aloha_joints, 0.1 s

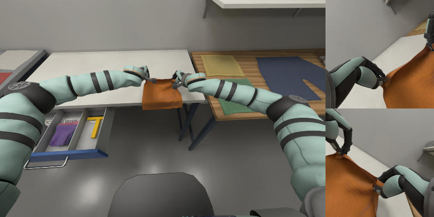R joints 69 50 -65 97 37 -56 100, 642 -96 885, 32 31 -90, 94 1 33, 0, tips 14 36 102, 18 47 104, 3 49 104. L joints 84 41 -77 88 44 -66 107, 665 52 901, 32 -17 -93, -94 0 -33, 0, tips 13 -36 103, 17 -48 105, 3 -46 105. Torso joints 203. Base. Head -3 45. Camera 164 -5 1313, 57 -4 -82, -5 -100 1
[1.464, 0.723, -1.342, 1.544, 0.771, -1.147, 1.873, 0.00, 0.013, -0.036, 0.103, 0.017, -0.048, 0.105, 0.003, -0.046, 0.105, 1.204, 0.869, -1.126, 1.692, 0.647, -0.971, 1.748, 0.00, 0.014, 0.036, 0.102, 0.018, 0.047, 0.104, 0.003, 0.049, 0.104, 0.203, 0.000, 0.000, 0.000, -0.052, 0.787]

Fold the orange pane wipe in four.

[1.455, 0.677, -1.361, 1.435, 0.757, -1.067, 1.827, 0.00, 0.014, -0.046, 0.099, 0.017, -0.039, 0.102, 0.003, -0.044, 0.103, 1.218, 0.836, -1.145, 1.608, 0.665, -0.925, 1.710, 0.00, 0.014, 0.041, 0.100, 0.017, 0.042, 0.102, 0.003, 0.049, 0.104, 0.203, 0.000, 0.000, 0.000, -0.052, 0.787]
